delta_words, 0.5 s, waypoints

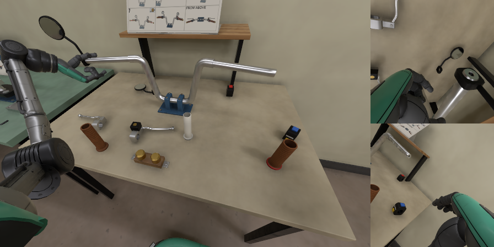R 483 243 117, -5 88 47, -9 -47 88, 96, tips 15 -12 123, 21 106 124, 4 106 125, -13 107 122, -28 104 102. L -368 208 567, 68 -6 73, -7 -100 -2, 35, tips 15 -12 124, 15 -81 125, 7 -44 73, -10 -40 65, -22 -40 59. Base. Head 14 34. Camera 459, -3 71 71, 100 5 0

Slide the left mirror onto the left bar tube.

R right 0 L left 107 down 3 away 2 tipaway 5 ccw 1 tipright 1 open 3t500501500i500498500m500500501r500500500l500500501 B500500500
